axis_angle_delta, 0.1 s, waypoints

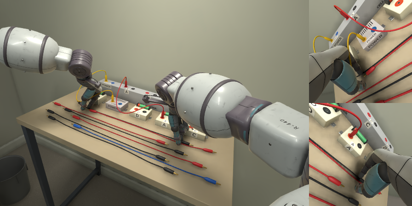R 833 -234 26, -22 -30 -93, 98 -6 -21, 9, tips 22 37 153, 23 79 155, 9 54 93. L 829 244 27, -22 30 -93, -97 -7 21, 10, tips 21 -37 153, 23 -79 155, 8 -54 93. Base. Camera 260 -314 483, 82 30 -48, 40 -91 11

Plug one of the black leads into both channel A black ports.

right position: 0.1 -0.8 -0.1; rotation: -1.00 -0.06 0.03 3.0; gripper: 0.9; thumb: 0.0 0.0 0.0; index: 0.0 0.0 0.0; middle: 0.0 0.0 0.0
left position: 0.1 1.3 0.0; rotation: 1.00 -0.04 0.01 3.1; gripper: 1.0; thumb: 0.0 0.0 0.0; index: 0.0 0.1 -0.1; middle: 0.0 0.0 0.0
base: 0.0 0.0 0.0
